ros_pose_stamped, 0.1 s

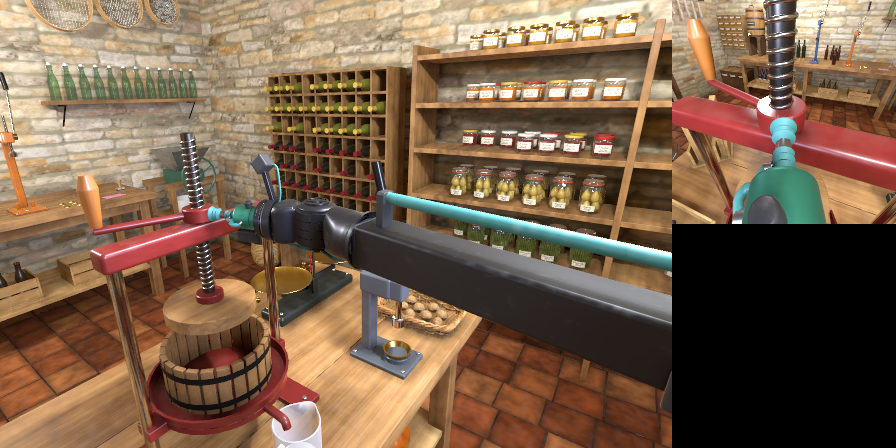R 1004 848 1219, 43 90 2, 87 -42 24, 0. Camera 355 717 1403, 94 -12 -32, -14 -99 -2
pose: {position: {x: 1.0039, y: 0.8481, z: 1.2191}, orientation: {x: -0.540, y: -0.444, z: -0.646, w: 0.305}}
gripper: {position: 0.0000}

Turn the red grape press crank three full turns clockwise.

pose: {position: {x: 0.9968, y: 0.8513, z: 1.2191}, orientation: {x: -0.574, y: -0.399, z: -0.669, w: 0.252}}
